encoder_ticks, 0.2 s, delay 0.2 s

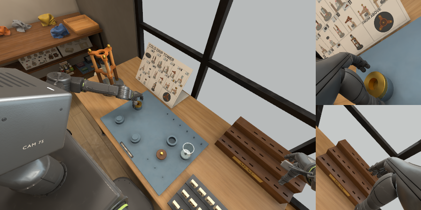R joints 130 80 -117 98 -93 66 -162, 519 -442 335, 0 0 -100, 100 0 0, 81, tips 13 -10 103, 18 89 104, 3 90 105, -11 90 102, -24 88 86. L joints 61 61 -86 105 34 -57 72, 533 284 61, -1 0 -100, -99 -16 1, 72, tips 13 3 104, 20 -82 105, 5 -82 105, -9 -33 56, -18 -33 50. Torso joints 753. Base. Camera 141 -205 820, 48 39 -78, 66 -75 3
3527,2960,712,3159,990,2796,205,81,13,-10,103,18,89,104,3,90,105,-11,90,102,-24,88,86,2743,2739,1072,3245,2436,1401,2866,72,13,3,104,20,-82,105,5,-82,105,-9,-33,56,-18,-33,50,753,0,0,2048

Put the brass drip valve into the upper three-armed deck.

3527,2961,713,3160,990,2796,205,81,13,-10,103,18,89,104,3,90,105,-11,90,102,-24,88,86,2732,2732,1070,3232,2423,1411,2872,63,13,-2,105,20,-79,106,5,-79,105,-9,-33,55,-18,-33,50,753,0,0,2048
